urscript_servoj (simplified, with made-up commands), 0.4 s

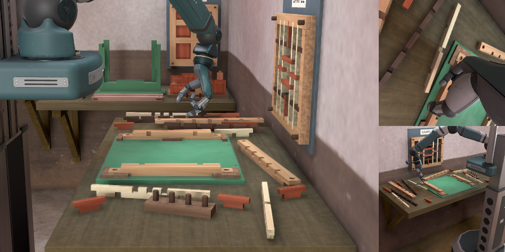R joints -52 63 67 70 72, 362 449 98, -72 0 -69, 62 -44 -65, 25, tips 15 19 124, 15 75 125, 6 43 74. Torso joints 717. Base. Camera 336 -1197 413, 2 97 -22, 100 -2 1
servoj([-0.9100, 1.1017, 1.1701, 1.2138, 1.2559])
rq_move(188)
set_thumb([0.015, 0.019, 0.124])
set_index([0.015, 0.075, 0.125])
set_middle([0.006, 0.043, 0.074])
set_torso([0.717])
set_base([0.000, 0.000, 0.0000])

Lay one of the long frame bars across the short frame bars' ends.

servoj([-0.9358, 1.1053, 1.1199, 0.9677, 0.6345])
set_base([0.000, 0.000, -0.0004])
